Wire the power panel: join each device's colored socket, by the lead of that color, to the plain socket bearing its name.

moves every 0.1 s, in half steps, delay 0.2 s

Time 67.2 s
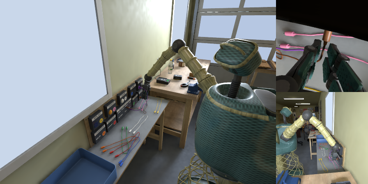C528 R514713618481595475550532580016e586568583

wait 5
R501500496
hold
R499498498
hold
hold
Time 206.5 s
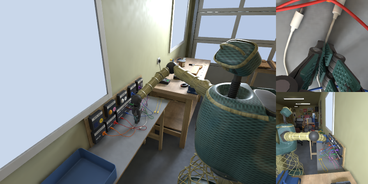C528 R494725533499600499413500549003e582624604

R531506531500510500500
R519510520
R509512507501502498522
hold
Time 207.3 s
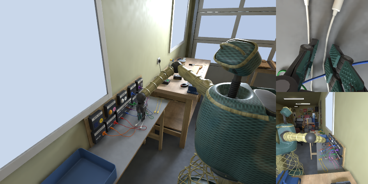C528 R503726542500600499418500557026e593625609

hold
R500486500500500500530
R499470498
R489448487499496502500e502484499
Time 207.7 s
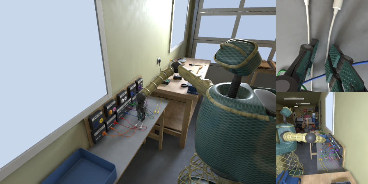C528 R503726542500600499418500557026e593625609

R479438471497492503500
R465452453495490503500
R457476445495490503500
R468504458498492501500e457502482
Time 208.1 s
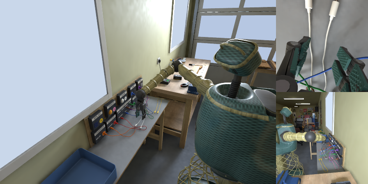C528 R501717539499600498416500555056e593621608

R486520482e481514495
R499516498
hold
hold
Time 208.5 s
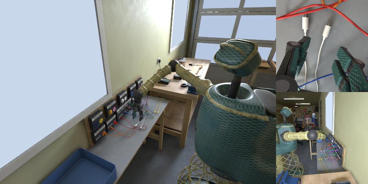C528 R495716531498600496413500550056e585621605

hold
R500516500500502500463
R502532501500504500500
R502542499500506500500
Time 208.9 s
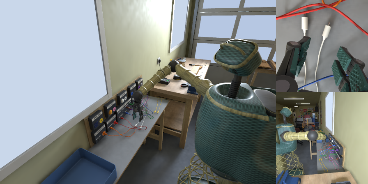C528 R495716531498600496414500550056e585621605

R503538497500506500500
R501530496
R501520498
R500516500e499514502
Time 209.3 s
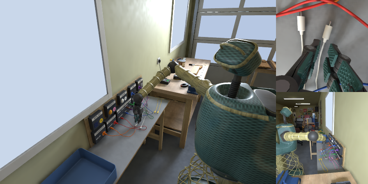C528 R495724531498600496416500554019e583623604

R500512500
hold
R501504498
R501504498500500500482
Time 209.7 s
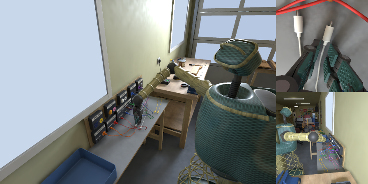C528 R495728531498600496416500554018e582626604

hold
hold
hold
hold
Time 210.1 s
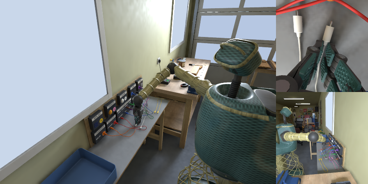C528 R495728531497600497416500554006e582626604

hold
R501490498
R501476498500502500500
R501456498500510500500
R501444496500522500500e515476504
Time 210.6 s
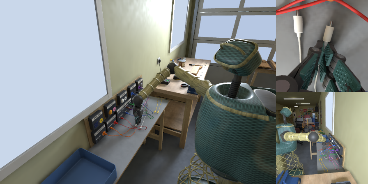C528 R495727531497600496416500554005e582625604

R497442495500538500500e510478501
R494452492501550498500e502480499
R488464492501556498500e493480494
R484472489500558500500e486484490
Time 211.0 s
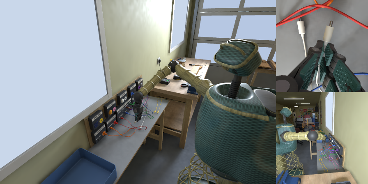C528 R495717530496600496426500567005e585621605

R480478488500556500500e484484489
R476480489500556500500e479484486
R474482489500558500500e474486482
R472482488500558500500e474486482
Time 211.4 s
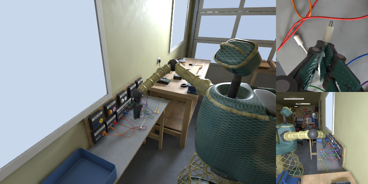C528 R492710528495600498460500592005e583617603

R468482487500558500500e472488482
R464482488500558500500e468486479
R458480486500558500500e465484476
R453480489502556501500e464482473
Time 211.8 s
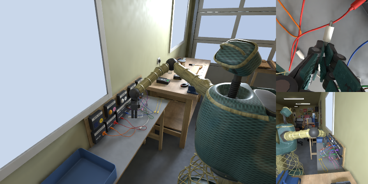C528 R486706526495600500501500600005e577614599

R452486495502550501500e464488473
R452494501500542500500e467494476
R463500506500526500500e477502485
R475504510
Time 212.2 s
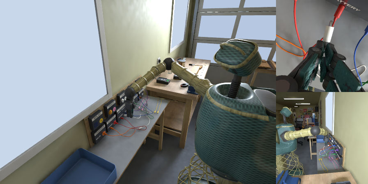C528 R476703524496600502541500591005e569611594

R488504507
hold
hold
hold
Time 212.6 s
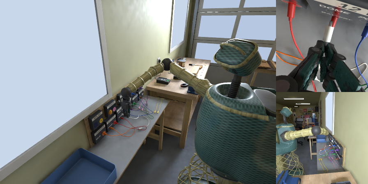C528 R470703526496600503551500586005e566611592

R494500498500502500500
R488502499
R485502500498502499500
R486500505
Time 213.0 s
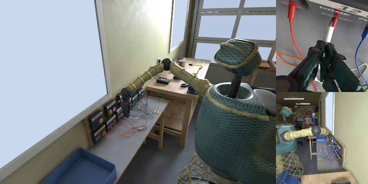C528 R469703526496600503552500585005e565611591

R488498505
R488500505
R488500505
R488500505
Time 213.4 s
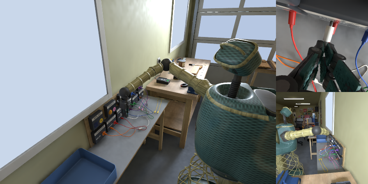C528 R466704527496600502552501585005e564612590

R488500507501500502500
R486500506503498505500
R486500506503498505500
R486500506503500505500
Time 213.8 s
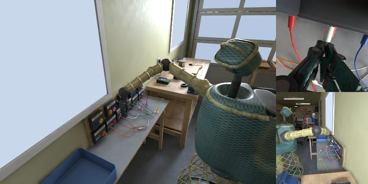C528 R465704528496600502553500585005e563612590

Re501506502
hold
hold
hold
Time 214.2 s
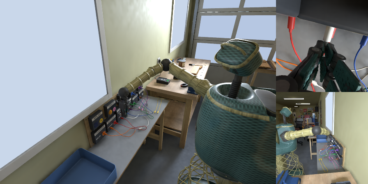C528 R465704528495600503552500585005e563612590

R493500502501500502500
R501500498500500500500
R501500496
R501500496498498499510
hold
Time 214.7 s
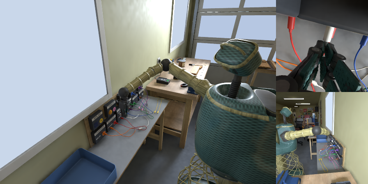C528 R465704528496600503553500585005e563612590

R499500498
R498500499500500500500
R500498500
hold
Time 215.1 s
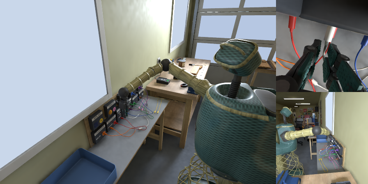C528 R465704527496600502552500585016e563612590

hold
hold
hold
R509490496
R524480494500498500500
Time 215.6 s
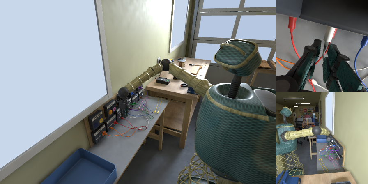C528 R465704527496600502552500585016e563612590

R553476502500488500500e541490526
R582480512500476500540e565496543
R603492526500462500500e588504555
R614504540500450500500e607512563
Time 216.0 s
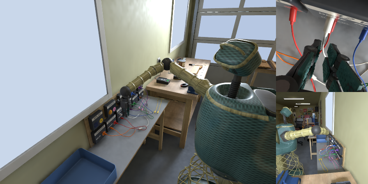C528 R470701527496600502549500587016e568610592

R614512552500444500500e616522561
R612514562500440500500e625530559
R607516571501434498500e627532552
R600518580501430498500e629536544
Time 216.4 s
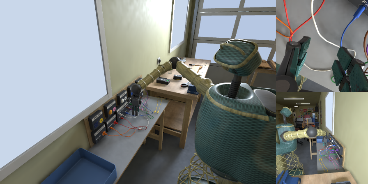C528 R493701535494600501517500598056e589612605

R595518584501430498500e631542536
R592518588501428498500e631544528
R590518587501428498500e632546520
R591520585501428498500e633550514
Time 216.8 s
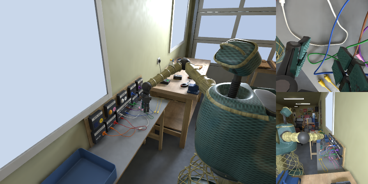C528 R515704551494600498468500595056e617620615

R590520581500430500500e629554505
R590520573500436500500
R584524558502448499500
R567526543502462499500
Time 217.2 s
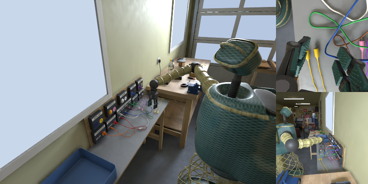C528 R534708570496600496424500565056e646631618

R543528526501478498500
R520524510501490498500
R506514502
hold
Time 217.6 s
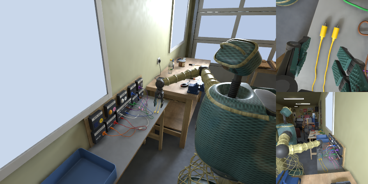C528 R549714580498600495408500540056e664639616

hold
hold
R500516500500500500462
R498532499
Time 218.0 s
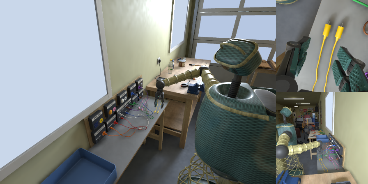C528 R550716580498600495408500539056e665640616

R499540498
R499538498500498500500
R501530498
R501520498
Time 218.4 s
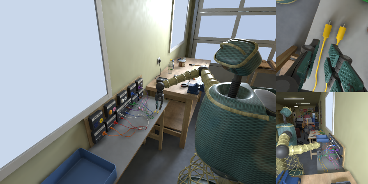C528 R550722580499600495408500539017e663640616

R501514498
R499510498
R499506498
hold
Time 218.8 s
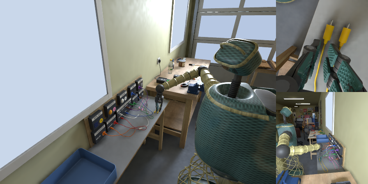C528 R550727580499600495408500538018e662640616

hold
R500502500500500500482
hold
hold
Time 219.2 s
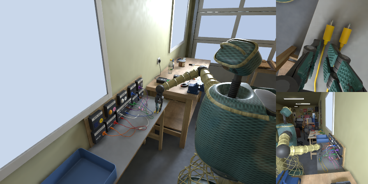C528 R549728580498600496408500538018e662640616

R501500498
hold
hold
hold
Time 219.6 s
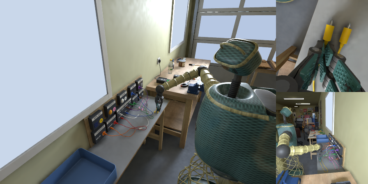C528 R550728580498600496408500538005e662640616

R499486498
R497468497
R497442497500504500500
R497420497500506500500
R492398498500510500500
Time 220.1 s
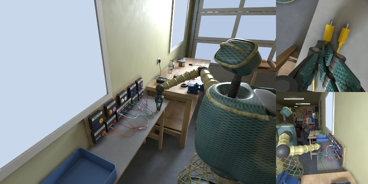C528 R549725580498600496408500538005e662640616

R490388497500514500500
R490382497498520499500
R490382497498524499500
R488382497498528499500
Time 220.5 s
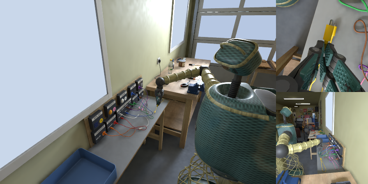C528 R548705579497600496411499545005e665638616

R487386496498534499500
R482386497498540499500
R480386497498544501500
R479388494498548501500
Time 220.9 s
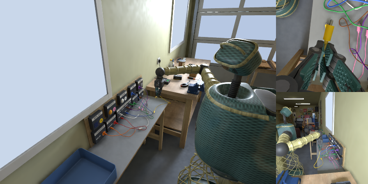C528 R546680579496600495422500562005e663635616

R479388494499550502500e466464501
R475388493499550502500e463458500
R473390493499550502500e459454499
R471388492499548502500
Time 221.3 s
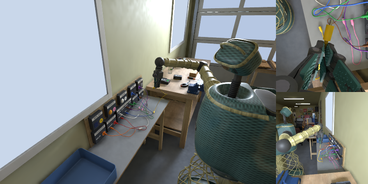C528 R542655578492600496448500585005e657627616

R471390492499544504500
R471390492499540504500
R471388492499538504500
R469388491501536504500
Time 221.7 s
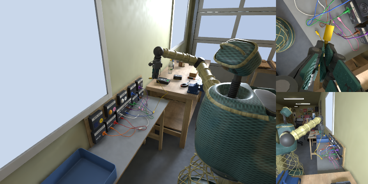C528 R536632577489599498481500598005e649616616

R469386491501532504500e455438483
R468388487501528504500
R464392480501526504500
R457400461503524505500
